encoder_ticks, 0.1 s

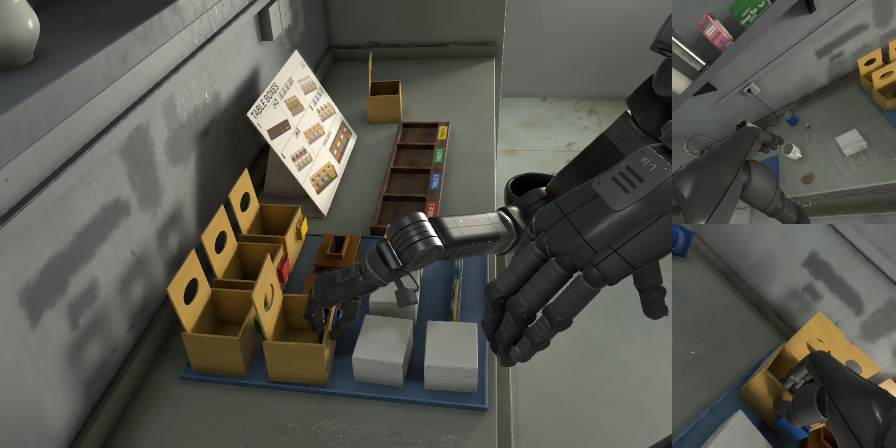R joints 35 11 -29 86 -3 -68 34, 617 -142 76, 25 -4 -97, 97 -7 25, 1, tips 15 37 124, 22 53 126, 4 52 124, -12 49 122, -28 49 110. L joints 109 58 -62 104 84 -104 43, 433 292 472, 0 0 -100, -100 0 0, 96, tips 15 12 123, 21 -106 124, 4 -106 125, -13 -107 122, -28 -104 102. Torso joints 354. Base. Camera 613 611 793, -3 -83 -56, -99 10 -9
2446,2176,1718,3026,2019,1274,2431,1,15,37,124,22,53,126,4,52,124,-12,49,122,-28,49,110,3293,2707,1339,3232,2999,863,2537,96,15,12,123,21,-106,124,4,-106,125,-13,-107,122,-28,-104,102,354,0,0,2048

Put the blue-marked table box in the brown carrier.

2470,2198,1692,3039,2043,1251,2451,0,16,53,119,20,42,122,4,51,123,-12,46,120,-28,50,109,3294,2707,1339,3231,2999,863,2537,96,15,12,123,21,-106,124,4,-106,125,-13,-107,122,-28,-104,102,354,0,0,2048
